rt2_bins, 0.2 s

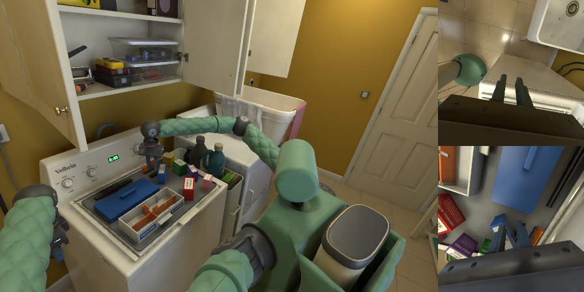R 723 216 123, -1 0 -100, 66 75 0, 23. L 415 656 148, 0 0 -100, 96 28 0, 20. Base. Camera -169 602 785, 64 -60 -48, -64 -77 10

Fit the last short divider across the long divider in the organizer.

0 154 116 128 127 128 100 202 128 128 128 128 128 128 208 128 128 128
